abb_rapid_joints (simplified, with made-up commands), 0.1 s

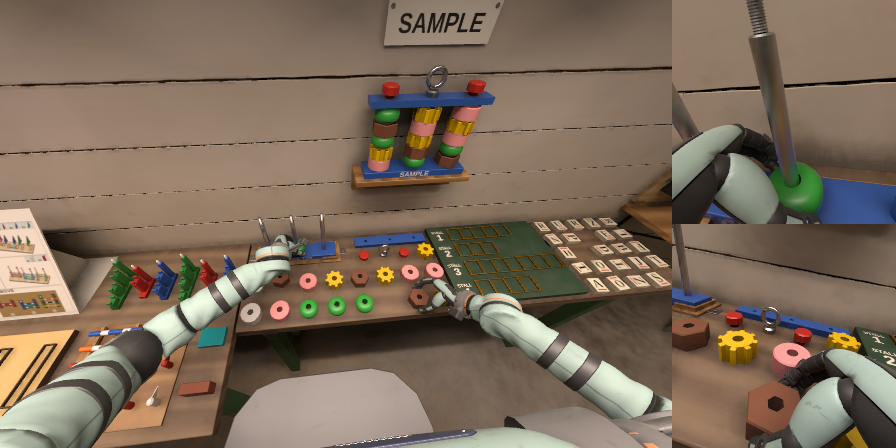R joints -14 55 -20 115 54 -31 54, 339 -275 19, 8 57 -82, 99 -13 0, 47, tips 13 8 105, 18 69 106, 4 67 106. L joints 34 25 -50 90 19 -74 132, 536 73 43, 33 -47 -82, -82 -57 0, 51, tips 14 -6 105, 18 -70 105, 4 -71 105. Torso joints 353. Base. Head -6 46. Camera 89 -10 633, 67 -7 -74, -10 -99 0
T_ROB_R: MoveAbsJ [-14.0,55.3,-19.5,114.9,53.8,-31.3,54.0], v10, fine, tool0;
T_ROB_R: g_MoveTo 46.9;
T_ROB_R: Set_thumb [12.9,8.5,104.8];
T_ROB_R: Set_index [17.6,68.5,105.7];
T_ROB_R: Set_middle [3.5,67.5,105.6];
T_ROB_L: MoveAbsJ [34.2,25.4,-50.3,90.4,19.4,-74.0,131.9], v10, fine, tool0;
T_ROB_L: g_MoveTo 51.1;
T_ROB_L: Set_thumb [13.6,-6.4,104.7];
T_ROB_L: Set_index [18.0,-69.6,105.3];
T_ROB_L: Set_middle [3.7,-70.5,105.4];
Set_torso [352.7];
Set_base [0.0,0.0,0.0];
Set_head [-5.8,45.7];

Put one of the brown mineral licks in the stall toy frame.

T_ROB_R: g_MoveTo 47.4;
T_ROB_R: Set_thumb [12.9,6.4,104.8];
T_ROB_R: Set_index [17.6,63.6,105.7];
T_ROB_R: Set_middle [3.6,69.3,105.5];
T_ROB_L: g_MoveTo 62.2;
T_ROB_L: Set_thumb [12.6,-0.8,104.7];
T_ROB_L: Set_index [18.0,-75.9,105.3];
T_ROB_L: Set_middle [3.8,-76.5,105.4];
Set_base [-0.1,-0.1,0.0];
